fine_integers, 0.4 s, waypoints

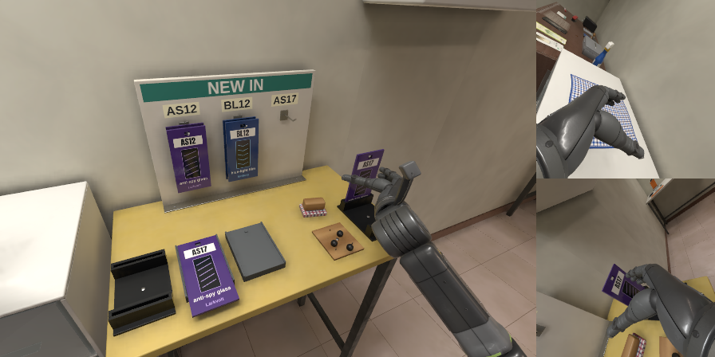R 517 -488 158, 99 1 -17, 0 -100 -9, 96, tips 15 -13 122, 22 105 124, 4 106 125, -13 107 121, -28 105 102. L 594 318 220, 98 -1 -18, -1 -100 1, 96, tips 15 12 123, 21 -105 124, 4 -106 126, -13 -107 122, -28 -105 102. Base. Head -24 29. Camera 124 -38 501, 75 -36 -56, -40 -91 4
51674,-48798,15783,-23537,918,-19772,9600,1527,-1265,12246,2160,10547,12391,402,10648,12520,-1259,10670,12150,-2821,10495,10186,59409,31827,21984,24011,25,20041,9600,1532,1233,12299,2100,-10505,12445,379,-10630,12566,-1306,-10691,12191,-2809,-10498,10182,0,0,0,-4187,5012

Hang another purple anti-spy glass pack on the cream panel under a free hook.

51766,-54339,14345,-23913,15,-20352,9600,1532,-1258,12249,2155,10552,12388,406,10667,12518,-1252,10726,12148,-2814,10519,10159,59383,31767,22062,24018,30,20049,9553,1534,1238,12320,2097,-10593,12438,387,-10580,12559,-1302,-10688,12194,-2816,-10526,10178,-2,-12,0,-4185,5011
